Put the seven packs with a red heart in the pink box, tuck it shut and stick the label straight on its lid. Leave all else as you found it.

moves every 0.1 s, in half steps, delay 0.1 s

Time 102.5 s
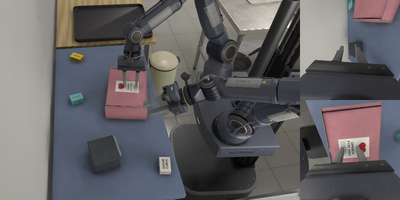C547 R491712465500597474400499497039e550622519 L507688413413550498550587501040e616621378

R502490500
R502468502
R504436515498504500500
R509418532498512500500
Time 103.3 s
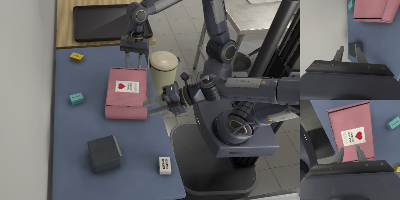C547 R493694479495596472401499515039e565616531 L507688413413550498550587501040e616621378

R518468598496536501500
R518468596496534501500
R519470594496534501500
R517472590496532499500
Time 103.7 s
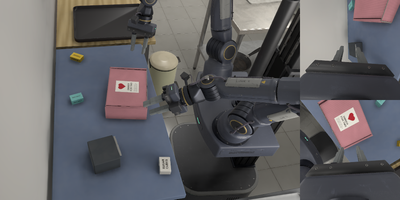C547 R497688497487595471407499537039e576615539 L507687413413550498550587501040e616621378

R515478569496524499500
R510484548498518500500
R506490525
hold
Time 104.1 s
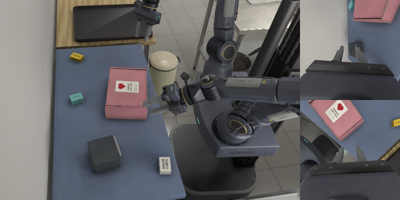C547 R500684513481594471416500554039e586615544 L507687413413550498550587501040e616621378

hold
hold
hold
hold
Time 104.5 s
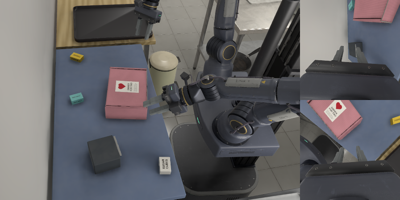C547 R500683513482594471416500555039e586615544 L507687413413550498550587501040e616621378

hold
hold
hold
hold
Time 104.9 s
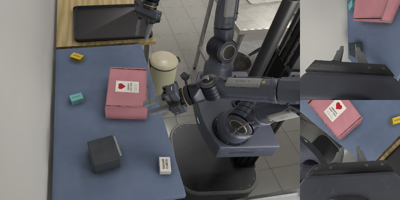C547 R500683513481594471416500555039e586615544 L507688413413550498550587501040e616621378

done
